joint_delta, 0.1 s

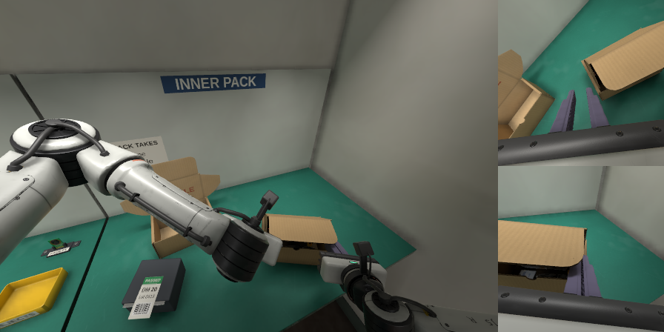R joints 65 53 -106 128 -11 -75 104, 511 -190 116, 89 3 -46, 1 -100 -4, 2. L joints 100 18 -109 125 50 -87 96, 458 44 180, 66 1 -75, -22 -95 -21, 23. Torso joints 398. Base. Camera 159 12 589, 84 11 -53, 13 -99 0

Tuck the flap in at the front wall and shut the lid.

R498499500499496500503498 L551511522461621546324509 T501 B500500500
